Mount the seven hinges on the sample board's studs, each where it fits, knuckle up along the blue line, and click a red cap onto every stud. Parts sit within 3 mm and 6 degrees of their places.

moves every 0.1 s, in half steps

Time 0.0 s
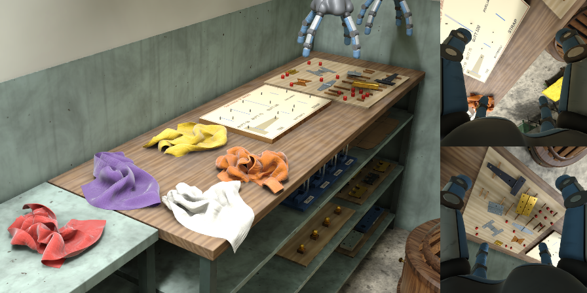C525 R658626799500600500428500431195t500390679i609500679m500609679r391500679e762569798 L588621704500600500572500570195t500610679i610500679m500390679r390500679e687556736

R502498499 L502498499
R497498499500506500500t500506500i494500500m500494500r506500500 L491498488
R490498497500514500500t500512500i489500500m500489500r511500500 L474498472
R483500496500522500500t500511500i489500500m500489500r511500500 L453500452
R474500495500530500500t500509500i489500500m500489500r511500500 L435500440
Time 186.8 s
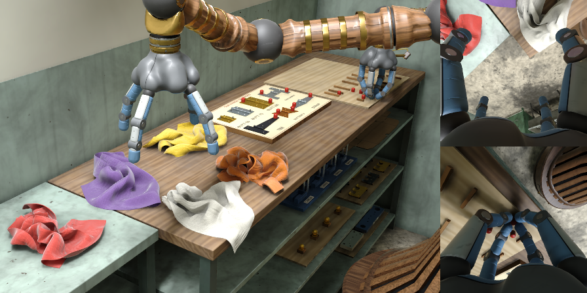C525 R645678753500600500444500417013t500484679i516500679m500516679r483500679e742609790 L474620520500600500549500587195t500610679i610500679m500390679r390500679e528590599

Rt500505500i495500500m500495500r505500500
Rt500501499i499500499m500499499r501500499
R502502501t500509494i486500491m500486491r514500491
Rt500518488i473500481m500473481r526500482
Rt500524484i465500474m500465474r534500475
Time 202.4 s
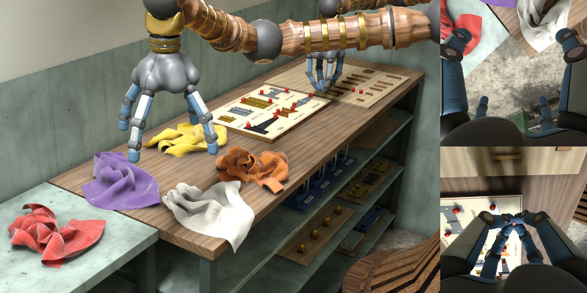C525 R590665732501600500514500401007t500487678i513500678m501514678r487500678e672595801 L474620520500600500549500587195t500610679i610500679m500390679r390500679e528591599

R401498455e392506465
R400498457e397504462
R400500457e400502457
R402500458e404500452
R402498458e407500447
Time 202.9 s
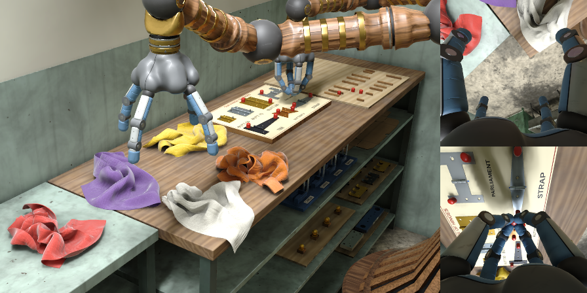C525 R562665720501600500514500401007t500487678i513500678m501514678r487500678e643595790 L474620520500600500549500587195t500610679i610500679m500390679r390500679e528590599

R399498459e413494446
R399498459
R401500460
R405508460
R414518465
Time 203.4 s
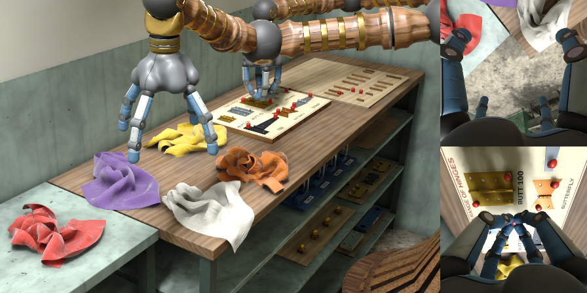C525 R534666708501600500514500401007t500487678i513500678m501514678r487500678e620594773 L474620520500600500549500587195t500610679i610500679m500390679r390500679e528591599

R442532478e457510451
R471538492e480514473
R492524501i467502476m497466475r533497476
R502508504
hold
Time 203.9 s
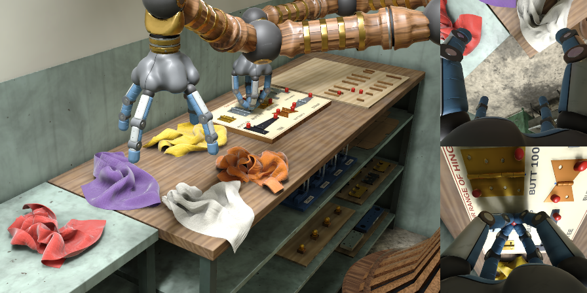C525 R528673706500600500514500401007t500487678i513500678m500514678r487500678e614596766 L474620520500600500549500587195t500610679i610500679m500390679r390500679e528590599

hold
hold
hold
R503498502
hold
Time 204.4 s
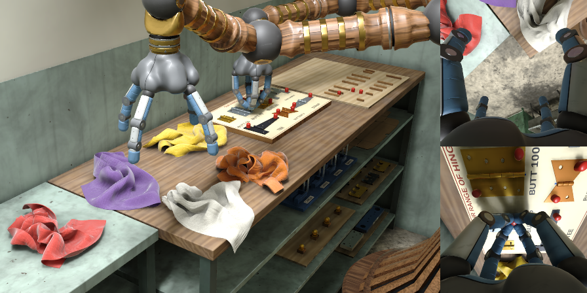C525 R528673706500600500514500401007t500487678i513500678m500514678r487500678e614596766 L474620520500600500549500587195t500610679i610500679m500390679r390500679e528590599

R503498502
hold
hold
R502504501
R502508501t500517489i475501483m499473482r526499482
R504506501t500506497i491500495m500490495r509500495
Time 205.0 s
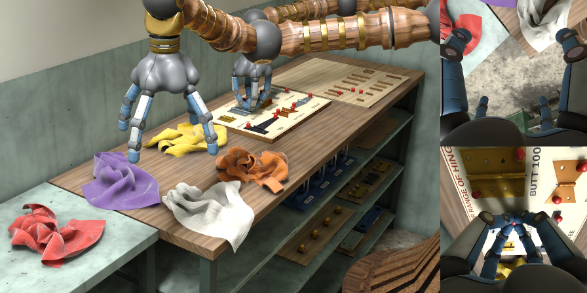C525 R528674706500600500514500401007t500487678i513500678m500514678r486500678e614597766 L474620520500600500549500587195t500610679i610500679m500390679r390500679e528590599

Rt500499500i501500500m500501500r499500500
Rt500499500r499500500
R502498501t500499499i501500499m500502499r499500499
Rt500498499i502500499m500502499r499500499
Rt500496500i504500500m500504500r496500500
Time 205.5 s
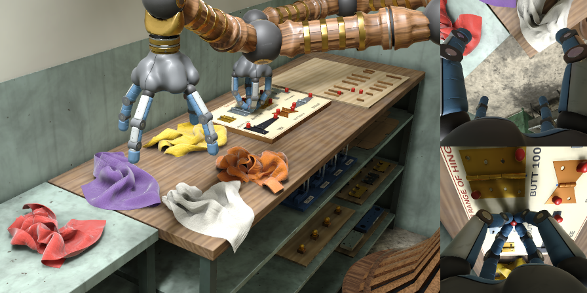C525 R528674706500600500514500401014t500484678i516500678m500517678r484500678e614597766 L474620520500600500549500587195t500610679i610500679m500390679r390500679e528590599

Rt500495500i506500500m500504500r495500500
Ri504500501
hold
Rt500499501m500501501
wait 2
R504480501
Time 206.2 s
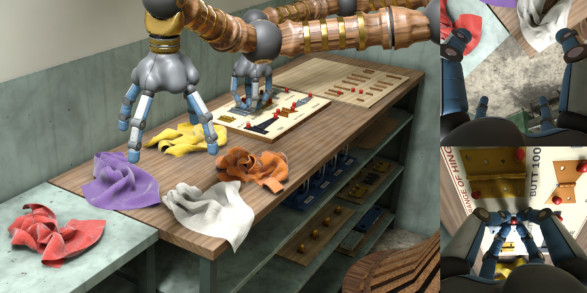C525 R528674706500600500514500401022t500479679i521500679m500520679r479500678e614597766 L474620520500600500549500587195t500610679i610500679m500390679r390500679e528590599

R509460504
R533454516
R561462532e539484545
R580476546e556488558
R589490550
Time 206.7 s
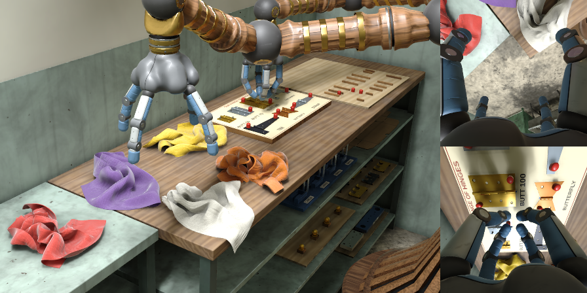C525 R539665712499600500514500401022t500479679i521500679m500521679r479500678e623593776 L474620520500600500549500587195t500610679i610500679m500390679r390500679e528590599

R594500551
R592500550
R592500550e579504551
R594500551e582500547
R594500551e587504544
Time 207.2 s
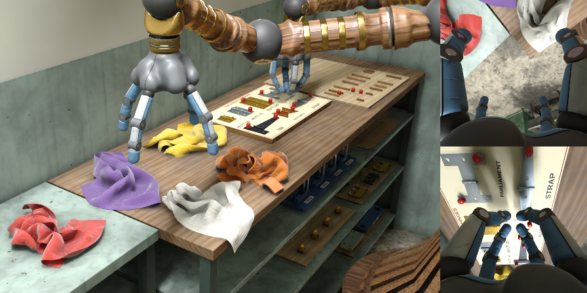C525 R564665726499600500514500401022t500479679i521500679m500521679r479500678e646595792 L474620520500600500549500587195t500610679i610500679m500390679r390500679e528590599

R594500551e592506540
R594500551e593502536
R594500551e595498532
R594500551e599496527
R594500551e601494521
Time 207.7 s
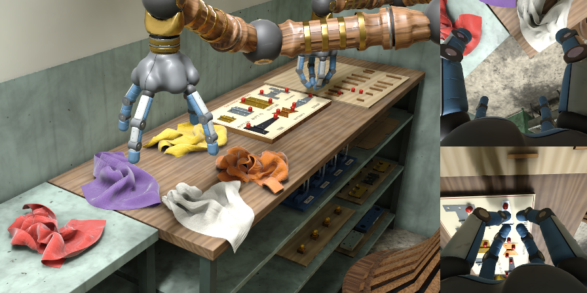C525 R589665740499600500514500401022t500479679i521500679m500521679r479500678e674595802 L474620520500600500549500587195t500610679i610500679m500390679r390500679e528590599

R594500551
R592500550
R592500550
R592500550
R591498552
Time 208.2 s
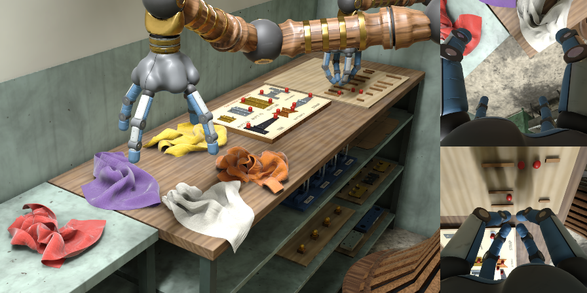C525 R614665753499600500514500401022t500479679i521500679m500521679r479500678e706593804 L474620520500600500549500587195t500610679i610500679m500390679r390500679e528590599

R589500550e611482487
R589508548e609482480
R583516543
R556526528
R528532516
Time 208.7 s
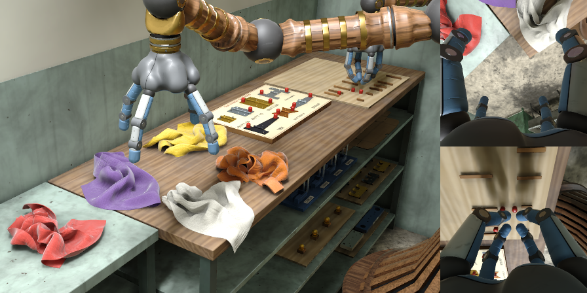C525 R635668765499600500515500401022t500479679i521500679m500521679r479500678e735591798 L474620520500600500549500587195t500610679i610500679m500390679r390500679e528590599

R510522507501502498500
hold
R501500498
hold
hold
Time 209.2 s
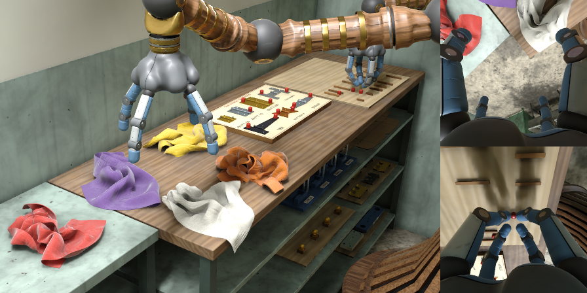C525 R636671766500600500514500401022t500479679i521500679m500521679r479500678e736592797 L474620520500600500549500587195t500610679i610500679m500390679r390500679e528590599

R501498498
R500498497
hold
hold
hold
R501506498t500506500i495500501m500495500r504500501
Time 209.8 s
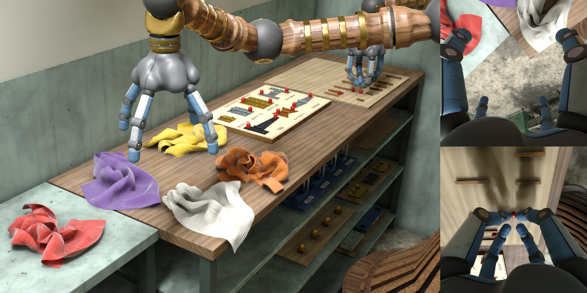C525 R636671766500600500514500401022t500479679i521500679m500521679r479500678e736592797 L474620520500600500549500587195t500610679i610500679m500390679r390500679e528590599

R501514498i495500501
R501516498t500506500i494500500m500494500r505500500
R501514498t500502499i497500499m500497499r504500499
R499510494t500505497i492500496m500493496r507500496
R497508488t500501500i498500500m500498500r502500500
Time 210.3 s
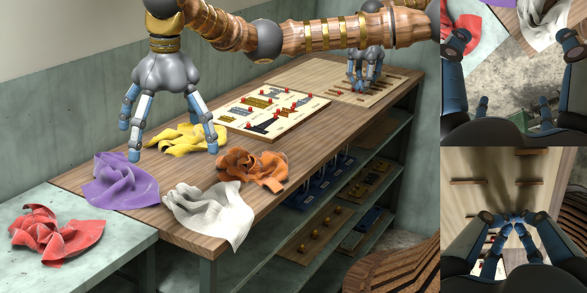C525 R636675765500600500514500401008t500486678i514500679m500514678r485500678e735595797 L474620520500600500549500587195t500610679i610500679m500390679r390500679e528590599

R493504480t500502500i496500499m500497499r503500499
R489500475t500505497i492500495m500492496r507500496
R487500473t500506497i491500495m500491495r509500496
R489500475t500504498i494500496m500494497r505500497
R493498485t500500499i498500499m500498499r501500499
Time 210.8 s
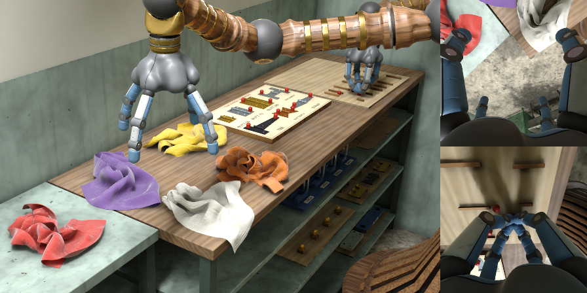C525 R633676759500600500514500401003t500489677i511500677m500511677r488500677e729597798 L474620520500600500549500587195t500610679i610500679m500390679r390500679e528590599

Rt500495500i504500500m500505500r496500500
R503500500t500491501i508500501m500509501r492500501
Ri508500501r492500502
Rm500506502
hold
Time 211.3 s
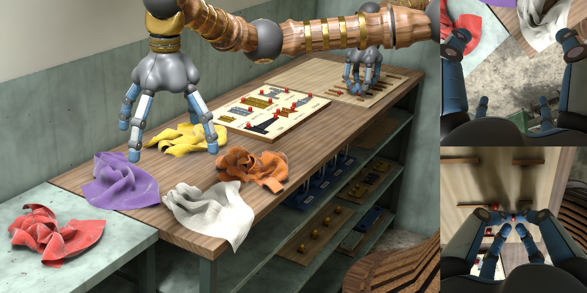C525 R633676758500600500514500401020t500480678i519500678m500519678r480500678e729597799 L474620520500600500549500587195t500610679i610500679m500390679r390500679e528590599

hold
R502502504
R505506506
R505512506
R503512502
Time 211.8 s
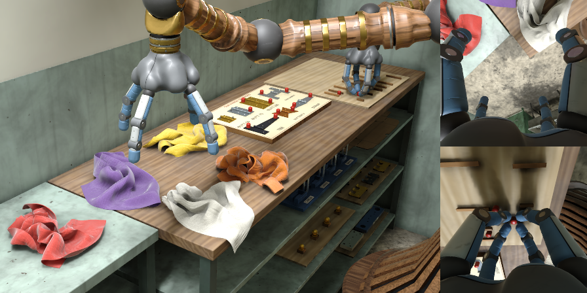C525 R633678760500600500514500401021t500480679i520500679m500520679r479500679e730598798 L474620520500600500549500587195t500610679i610500679m500390679r390500679e528590599

hold
R501502498
Rt500502500i497500500m500497500r503500500
Rt500504500i495500500m500495500r505500500
Rt500504500m500495500
Rt500504500i495500500m500495500r505500500
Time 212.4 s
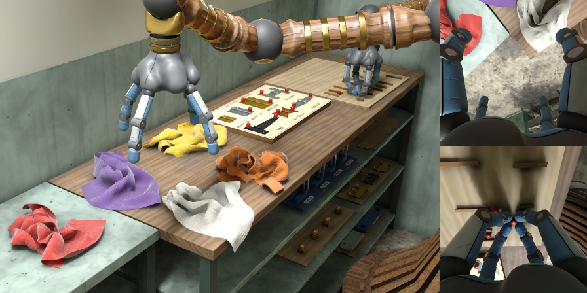C525 R633678759500600500514500401014t500483679i517500679m500517679r483500679e729598798 L474620520500600500549500587195t500610679i610500679m500390679r390500679e528590599

Rt500504500i495500500m500495500r505500500
Rt500502500i495500500m500497500r505500500
Rt500504497i492500495m500492495r508500495
Rt500514491i479500486m500479486r521500486
Rt500522485i468500476m500468476r532500476
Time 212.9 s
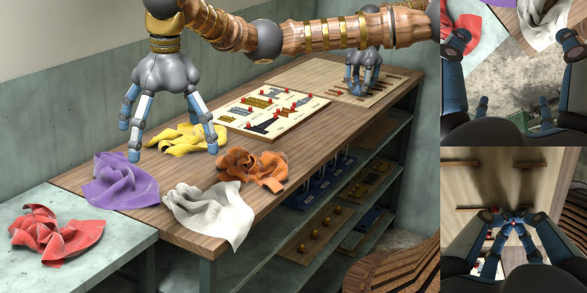C525 R633678759500600500514500401009t500485678i514499679m500513678r486500679e729598798 L474620520500600500549500587195t500610679i610500679m500390679r390500679e528590599

Rt500523485i466501475m500467475r534500475
Ri467501475r533500475
hold
hold
Rm499468476
hold
R503500500
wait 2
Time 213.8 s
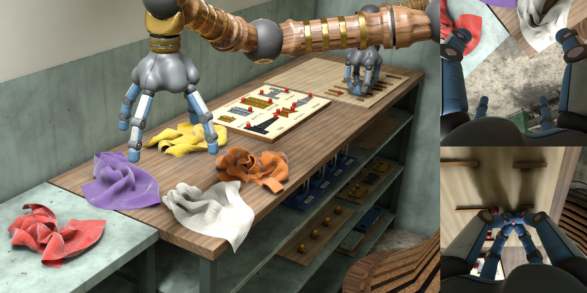C525 R633678759500600500514500401007t500486678i513500678m500513678r487500678e730598798 L474620520500600500549500587195t500610679i610500679m500390679r390500679e528590599

R500474500
R495448496
R471438486
R440442471
R414464462
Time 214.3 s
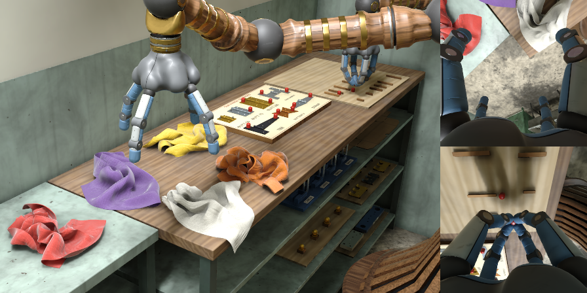C525 R626666756500600500514500401007t500486678i513500678m500513678r487500678e720594802 L474620520500600500549500587195t500610679i610500679m500390679r390500679e528590599

R403488456
R400498454
R401498452e368506501
R401498453e370502492
R400500454
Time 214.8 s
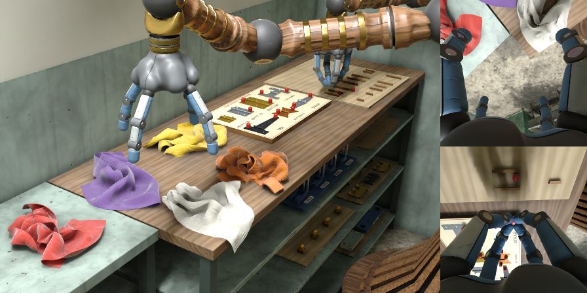C525 R599665744501600500514500401007t500486678i513500678m500513678r487500678e684595803 L474620520500600500549500587195t500610679i610500679m500390679r390500679e528591599

R400500454
R401498455
R401498455
R401500455e397500462
R401500455e400496457
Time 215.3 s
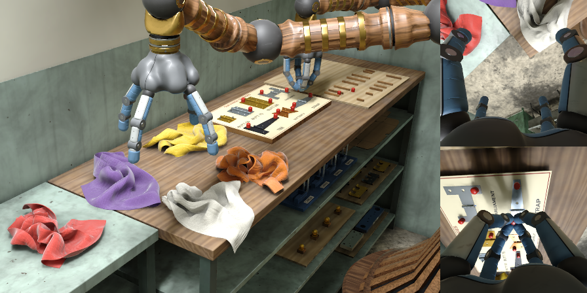C525 R571665732501600500514500401007t500486678i513500678m500513678r487500678e653596795 L474620520500600500549500587195t500610679i610500679m500390679r390500679e528590599

R400498457e404496452
R400498457e407498447
R400500457e411498442
R400498457e413490439
R402498458
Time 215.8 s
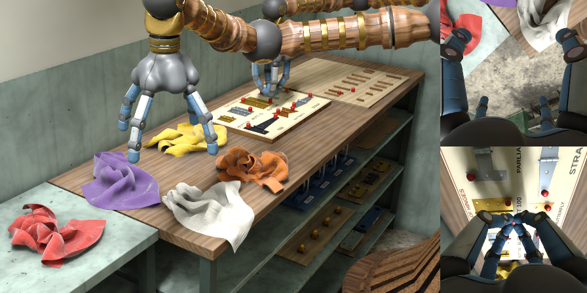C525 R542665719501600500514500401007t500486678i513500678m500513678r487500678e627594779 L474620520500600500549500587195t500610679i610500679m500390679r390500679e528591599

R402498458
R402500458t500522485i467499475
R403508459
R413518464e436496418
R443532476
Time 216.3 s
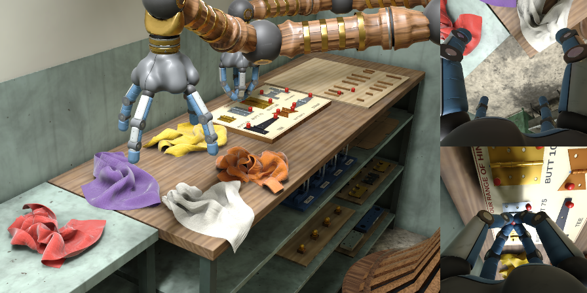C525 R516667707502600500514500401007t500486678i513499678m500513678r487500678e607593758 L474620520500600500549500587195t500610679i610500679m500390679r390500679e528591599

R473536490
R493526502
hold
hold
R503498500
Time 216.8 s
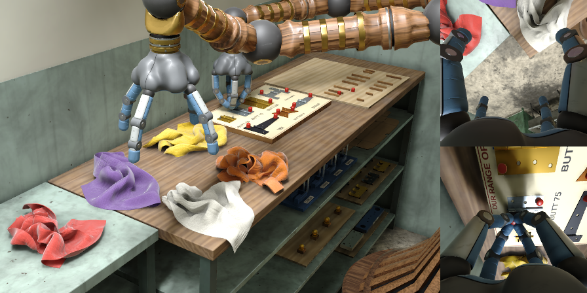C525 R512673706500600500514500401007t500486678i513499678m500513678r487500678e605595754 L474620520500600500549500587195t500610679i610500679m500390679r390500679e528591599

R503500500
R503504500
R503508502t500517490i474500483m500475484r525500483
R503506502t500506497i491500495m500491495r509500495
Rt500499500i501500500m500501500r499500500
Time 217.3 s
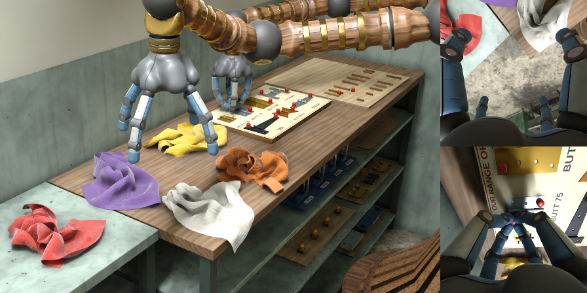C525 R512674706500600500514500401008t500486678i513499678m500513678r486500678e605596754 L474620520500600500549500587195t500610679i610500679m500390679r390500679e528591599

Rt500499500m500501500r499500500
Rt500498499i501500499m500502499r499500499
R503498500t500498499i502500499m500502499r499500499
Rt500497499i503500499m500503499r497500499
Rm500503500
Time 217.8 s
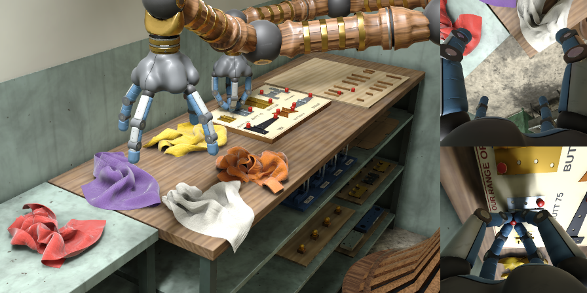C525 R512674705500600500514500401014t500482677i517499678m500516677r483500678e605596754 L474620520500600500549500587195t500610679i610500679m500390679r390500679e528591599

Ri503500500m500503500r497500500
Rt500499501i503500501m500503501r498500501
Rr498500501
Rt500499501m500502501
Rt500499501
hold
Ri500501500
hold
R503498502t500498501
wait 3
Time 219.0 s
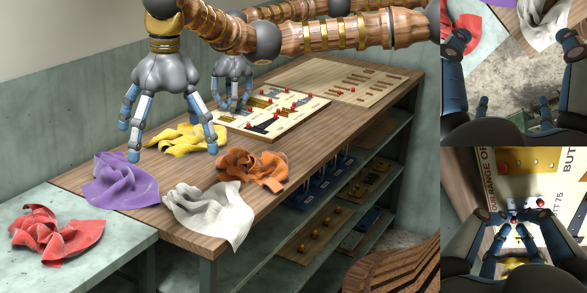C525 R512674706500600500514500401021t500480679i520500678m500520678r480500679e605596754 L474620520500600500549500587195t500610679i610500679m500390679r390500679e528591599

R506478502
R512456507t500498501
R539452521500510500500t500499500e521482535
R569462538500520500500t500501499e544490562
R589480548500524500500e562502575
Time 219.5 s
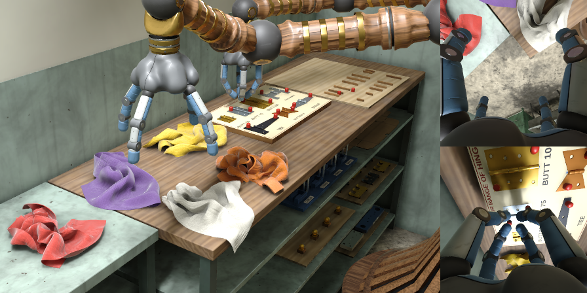C525 R522665711499600501504501400022t500479679i520500678m500520678r480500679e610592763 L474620520500600500549500587195t500610679i610500679m500390679r390500679e528590599

R597494553498526499500t500501500e570514573
R600500556498528499500e575518570
R602500554500528497500e579518565
R602500554500528497500i501500500e581518559
R602500554500528497500e586518555
